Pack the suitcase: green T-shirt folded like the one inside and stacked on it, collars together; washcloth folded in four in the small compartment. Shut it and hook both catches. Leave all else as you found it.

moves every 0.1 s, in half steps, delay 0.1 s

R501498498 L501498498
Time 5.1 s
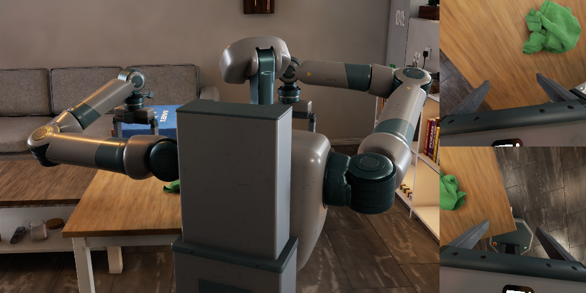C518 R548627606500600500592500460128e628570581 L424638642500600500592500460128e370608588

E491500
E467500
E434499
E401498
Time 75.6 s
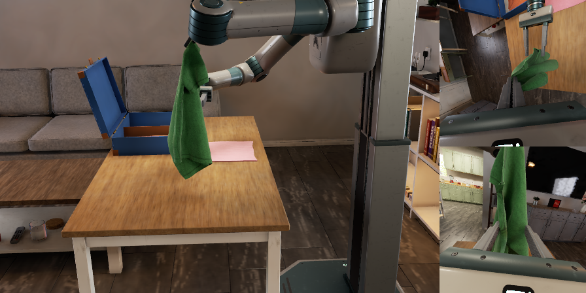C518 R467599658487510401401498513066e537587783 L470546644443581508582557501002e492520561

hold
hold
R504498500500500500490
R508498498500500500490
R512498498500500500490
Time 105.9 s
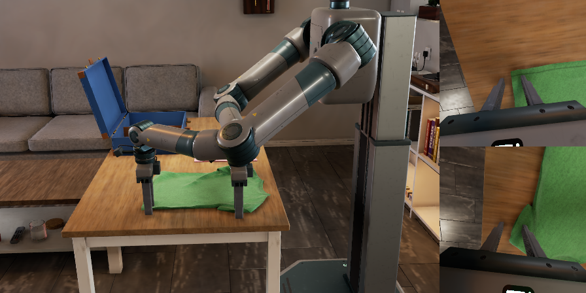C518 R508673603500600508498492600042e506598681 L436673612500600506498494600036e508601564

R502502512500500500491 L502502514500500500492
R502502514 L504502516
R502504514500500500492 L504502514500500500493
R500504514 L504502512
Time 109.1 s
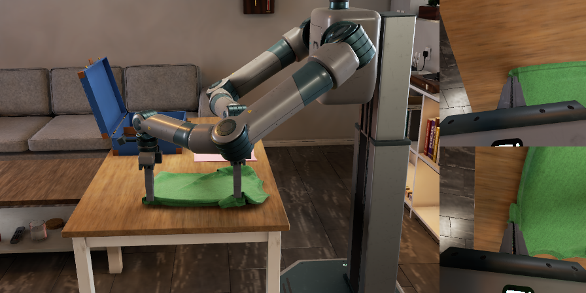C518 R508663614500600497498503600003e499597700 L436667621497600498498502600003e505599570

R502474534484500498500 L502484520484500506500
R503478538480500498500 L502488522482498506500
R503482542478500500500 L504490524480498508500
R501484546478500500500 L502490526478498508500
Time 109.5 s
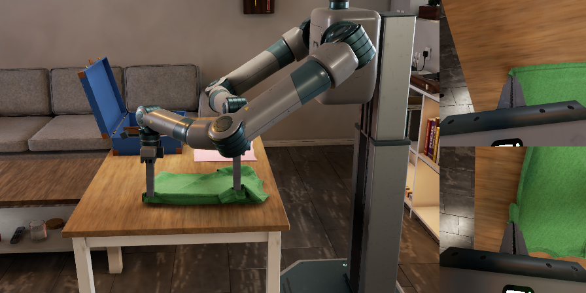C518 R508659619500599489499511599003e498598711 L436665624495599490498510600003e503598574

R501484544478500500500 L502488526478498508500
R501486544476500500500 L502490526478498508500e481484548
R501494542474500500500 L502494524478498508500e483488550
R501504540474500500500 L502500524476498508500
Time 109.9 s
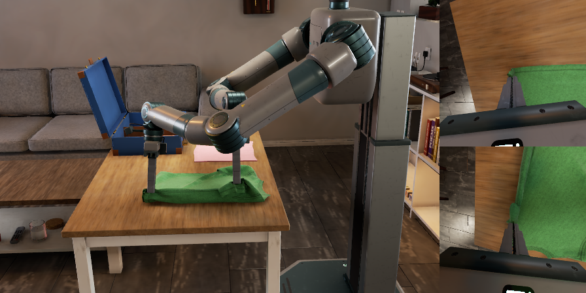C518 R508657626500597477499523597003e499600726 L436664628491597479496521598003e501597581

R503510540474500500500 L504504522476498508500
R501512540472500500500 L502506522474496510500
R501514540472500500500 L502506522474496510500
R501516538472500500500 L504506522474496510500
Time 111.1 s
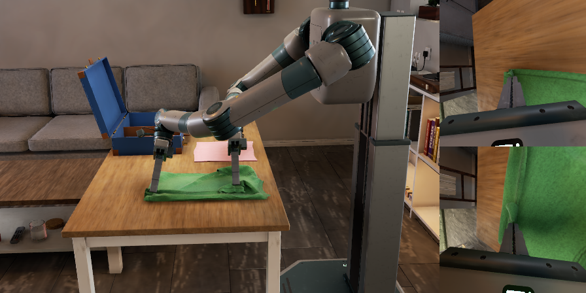C518 R508667644501579439499561579003e521610768 L436669637483581444486555583003e499597609

L502500500
hold
hold
R502500500
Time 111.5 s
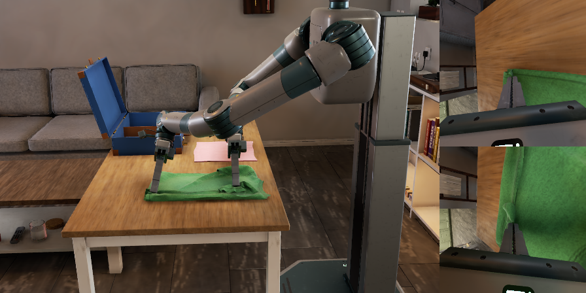C518 R508669645501576436499564576003e524610772 L436669638482578441484557581003e499597612

hold
hold
R502500496
L502498496
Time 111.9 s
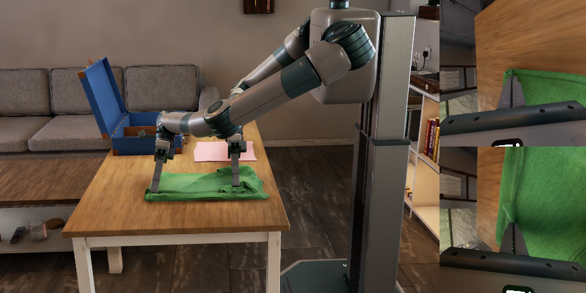C518 R508669646501576436499564576003e524610772 L436669638482578441484557581003e499597612

R502500496
hold
hold
R502500498500500500506 L502498498500500500510
L502498498500500500506
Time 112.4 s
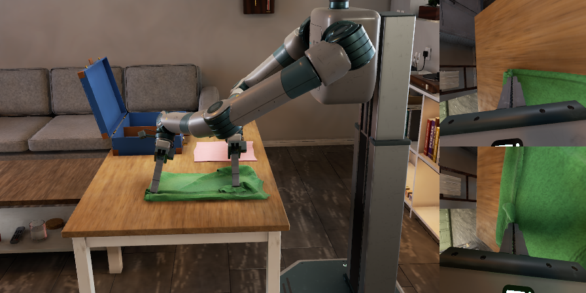C518 R508669645501577436499564577003e524611771 L436669638482578441484557581003e499597612

hold
hold
R502498498500500500508 L502496498500500500509
hold
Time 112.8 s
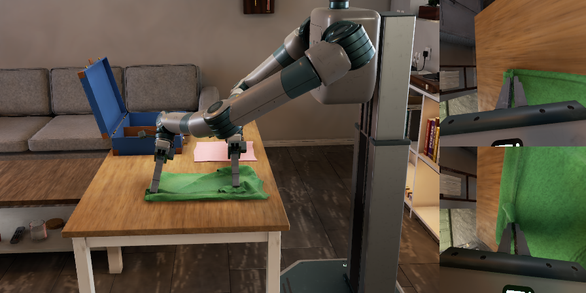C518 R508669645501576436499564576008e524611771 L436669638482578441484557581007e499597612

hold
hold
R502496500 L504496500
R502488508 L506488508
R502476518500500500503 L508476516
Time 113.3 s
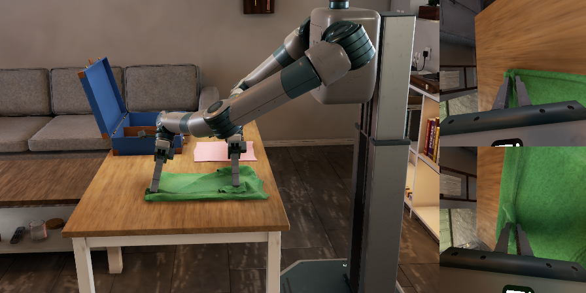C518 R508669645501576435499565576016e524611771 L436669638482578441485557580016e499597612

R502468524 L510466522500500500503
R502464528 L510462526
R502462528 L512462526
R502464528 L512464526
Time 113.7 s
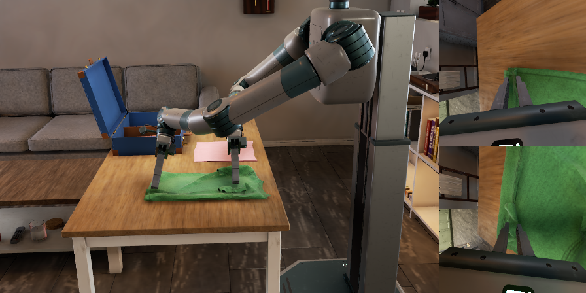C518 R508665648501576435499565576019e524608775 L437665641482578441485557580019e499596613

R502474518 L508472518
hold
R502492502
hold
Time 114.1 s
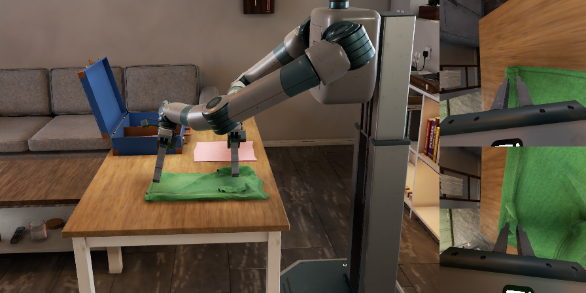C518 R508661652501576435499565576019e524605778 L438661644482578441485557580019e498594615

hold
hold
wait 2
R496486532506500502504 L516484504508502498504
R491472564514500502508 L528470512518504494507
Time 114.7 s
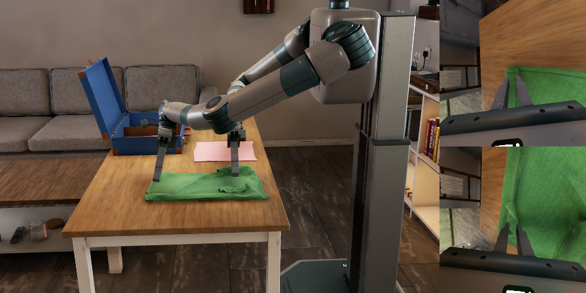C518 R508660652502576435499565576019e524605779 L438661644482578441485557580019e498594615

R485458592518500502500e493430556 L538456517526504490500e491492444
R485454600520500500503 L542452519528504488504e487484440
R482452604522500500500 L542450519528504486500e483470440
R480454604522500498500 L546450519528506486503e483468442
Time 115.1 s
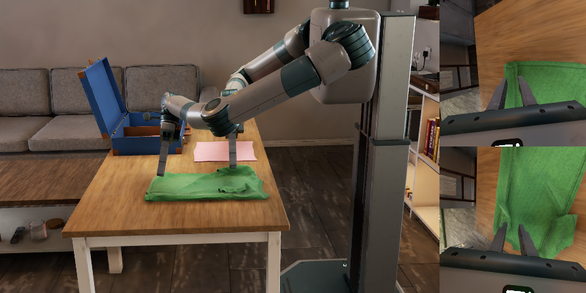C518 R506655664500581441498559581030e524596786 L442655647484585450488548587030e497594607

R465460597522500498500 L560458521526504488500e483466442
R449470591524500500505 L576468523524502488504e485466446
R435478587524500500500 L590476523522502488500e487466448
R429482585526500500500 L596482523520502488504e487464452
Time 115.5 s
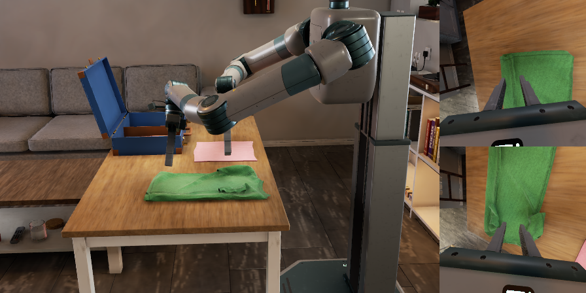C518 R501649680501587451499549587035e524585794 L450649651488592463493536593037e494589598

R427482585524500500500 L598482523520502488500e487460456
R427482585524500500505 L600484523518500488504e487456460
R425482585524500500500 L600482523520500488500e487452462
R423482579526500500500 L600484527518500488503e484446470
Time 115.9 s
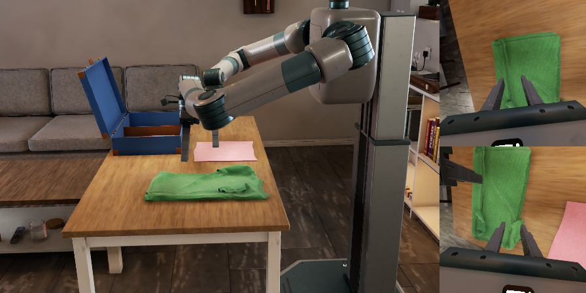C518 R489647694501593463499537593040e522577796 L465646654492596474496526596045e492583590

R409488553524500500500 L597488541516500488500e480440494
R396492524522500500500 L595492559514500490504e484460524
R382496502522500500500 L593496575510500492500
R378496492520500502504 L593500581510500492504
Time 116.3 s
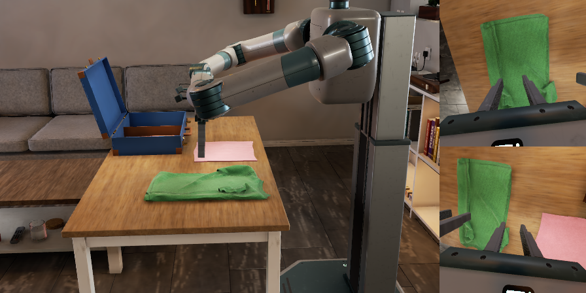C518 R475645704501597475499525597040e517572794 L480644661496598483498517598052e490575588

R376496486520500502500 L591498583510500494500
R380498482520500502500 L589502583510500494500
R404510471516500502500 L573512583
R429526459512500502500 L555528581
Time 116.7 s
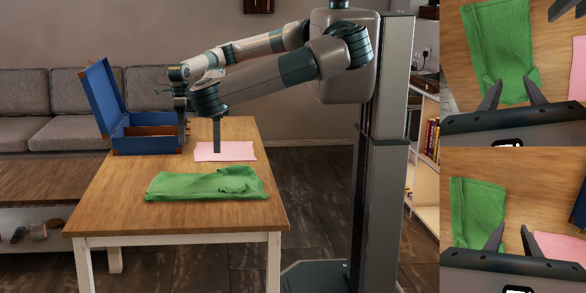C518 R456645703501599485499515599044e505570781 L494644674499599488498512599056e490577597

R451538449 L539538579
R461544445506500502500 L531544576504500500500
R465544441 L527544574
R469542444506500502500e471518424 L525544570e519524564
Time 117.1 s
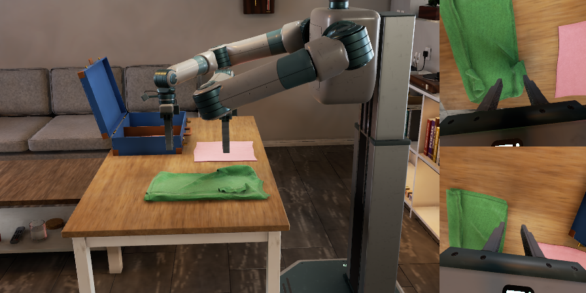C518 R445650696501600490498510600044e498572768 L501649687501599489498511599056e492582610

R479530458e481512444 L519530552
R488516476e488504466 L512516530
hold
hold
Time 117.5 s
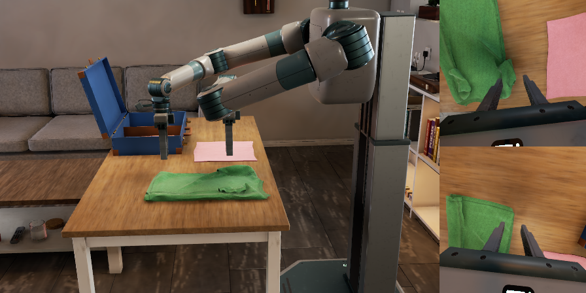C518 R441655689501600493498507600044e495575758 L504655696500600490498510599056e494585618

hold
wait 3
R500496498
hold
hold
